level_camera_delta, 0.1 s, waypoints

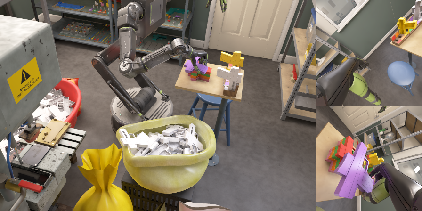R 283 844 1321, 47 86 -19, 66 -20 73, 28, tips 15 17 125, 16 75 126, 6 45 62, -10 42 56, -22 42 51. L 415 713 1862, 0 100 0, -88 0 48, 96, tips 15 12 123, 21 -106 124, 4 -106 125, -13 -107 122, -28 -104 102. Base. Camera 975, 3 65 76, 100 -4 0

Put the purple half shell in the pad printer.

R449492432511526487485t502522496i502477495m500499501r500499501l501500500 L501500500500500500500 B500500500
